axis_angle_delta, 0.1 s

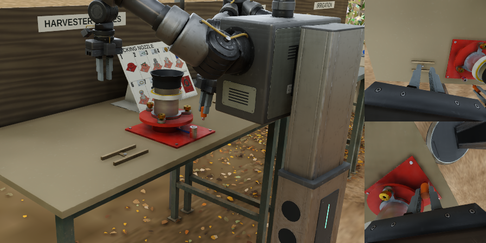R 352 -12 111, 4 16 -99, -98 22 0, 20. L 498 314 250, 1 0 -100, -5 -100 0, 20. Base. Camera -651 1058 565, 68 -65 -33, -68 -73 3

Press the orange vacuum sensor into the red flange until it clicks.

right position: 0.6 3.2 -0.9; rotation: 0.91 -0.38 0.14 0.3; gripper: 0.0
left position: 0.0 0.0 0.0
